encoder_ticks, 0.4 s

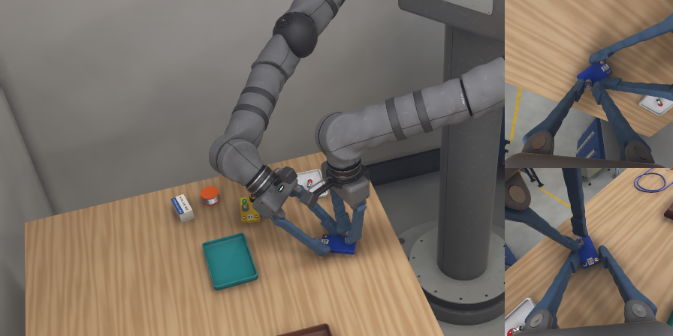R joints 71 1 -71 24 -91 92 -120, 658 57 21, -18 75 -64, 97 23 0, 41. L joints 94 16 -110 68 -105 88 6, 629 92 40, 0 0 -100, -32 -95 0, 16. Camera 1513 827 1277, -49 -55 -67, -66 74 -12
2851,2064,1245,2319,1011,3098,680,41,3114,2235,793,2827,853,3045,2115,16

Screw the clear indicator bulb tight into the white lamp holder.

2850,2062,1245,2316,1011,3098,679,62,3113,2235,793,2827,852,3045,2116,24
